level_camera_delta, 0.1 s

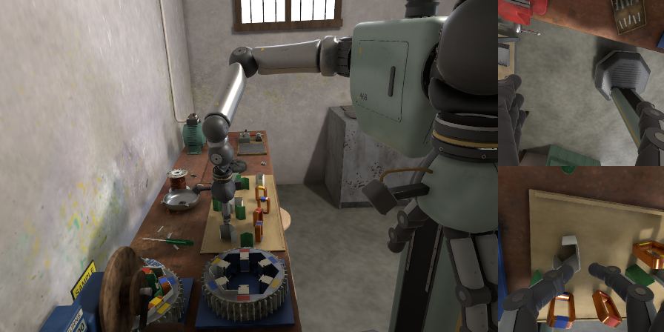R -102 556 928, -2 99 13, -21 -13 97, 16, tips 0 -18 145, 23 103 129, 0 16 146, -23 103 129. L 186 249 267, 0 100 0, -16 0 99, 126, tips 0 76 145, 23 -74 147, 0 -74 147, -23 -74 147. Base. Camera 649, -2 38 93, 100 4 0

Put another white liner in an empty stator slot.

R500515501499501500501t500500500i500501500m500500500r500501500 L500500500500500500500 B500500500
